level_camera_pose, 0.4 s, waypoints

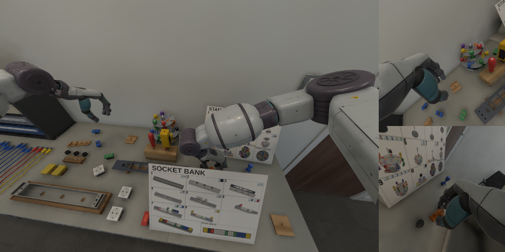R 117 596 343, 0 100 -1, 100 0 1, 33, tips 21 31 153, 34 84 155, 9 85 155. L -432 373 493, 0 100 0, -33 0 -94, 36, tips 21 -30 153, 34 -86 155, 9 -86 155. Base. Head 0 42. Camera 1457, 0 67 74, 100 0 0
R529649336500600499600500501033t500500500i500500500m500500500 L392593373500600500467500406036t500500500i500500500m500500500 B500500500 E500500

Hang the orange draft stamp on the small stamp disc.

R529650335500600499600500501031t500501500i500498500m500498500 Li499499500m500501500
